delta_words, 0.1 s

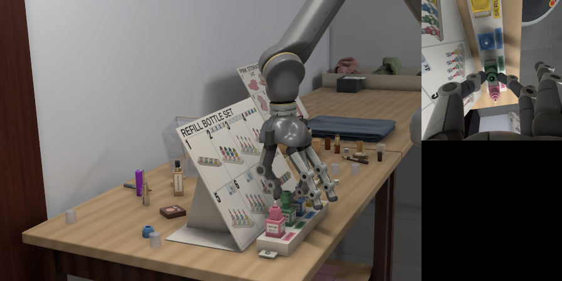R 156 436 1288, 3 100 -3, 78 -4 -62, 20, tips 0 -23 175, 30 97 176, 0 20 178, -30 95 176. Base. Camera 543, -1 24 97, 100 3 0

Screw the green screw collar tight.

R down 1 cw 11 close 15t500523490i500500500m500464482r500500500 B500500500
